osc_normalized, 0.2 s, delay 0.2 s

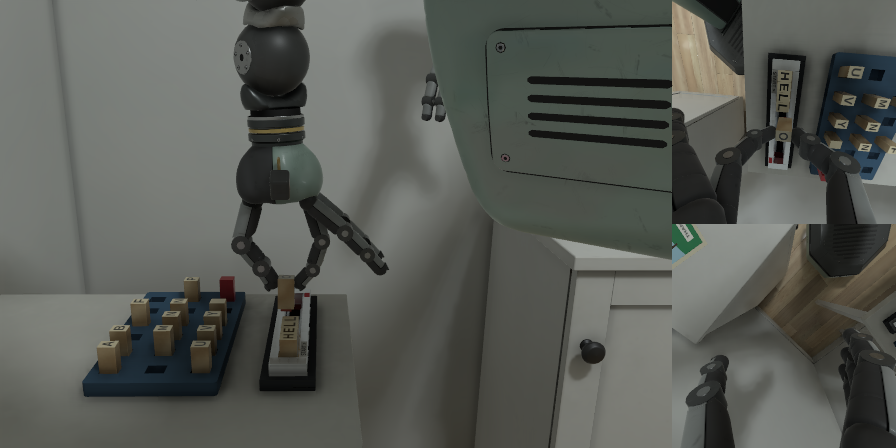R 412 -478 246, 0 0 -100, 0 100 0, 126, tips 0 -75 145, 23 74 147, 0 74 147, -23 74 147. L 402 -49 90, -6 0 -100, 77 64 -5, 14, tips 0 16 145, 23 -103 128, 0 -15 148, -23 -103 129. Base. Camera -24 403 325, 59 -76 -27, -78 -62 1

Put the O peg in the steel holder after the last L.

[0.000, 0.000, 0.000, 0.000, 0.000, 0.000, -1.00, 0.000, 0.000, 0.000, 0.000, 0.000, 0.000, 0.000, 0.000, 0.000, 0.000, 0.000, 0.000, 0.000, 0.000, 0.000, 0.000, 0.000, 0.000, 1.00, 0.000, 0.000, 0.000, 0.000, 0.000, 0.000, 0.000, 0.000, 0.000, 0.000, 0.000, 0.000, 0.000, 0.000, 0.000]
